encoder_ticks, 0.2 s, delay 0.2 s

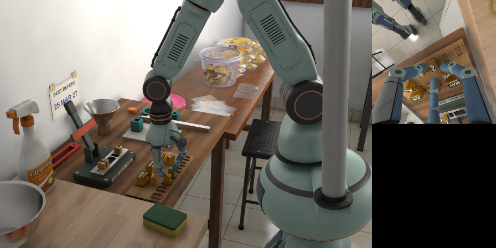R joints -9 19 128 1 30 -10, 340 60 58, -7 1 -100, 95 31 -7, 32, tips 0 -24 146, 21 12 146, -21 12 147. Torso joints 285. Base. Camera 105 1131 764, 15 -88 -46, -99 -17 0
1949,2262,3501,2054,2395,1934,32,0,-24,146,21,12,146,-21,12,147,285,0,0,2048

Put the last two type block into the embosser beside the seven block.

1939,2295,3500,2053,2363,1943,32,0,-23,147,20,12,146,-21,12,146,285,0,0,2048
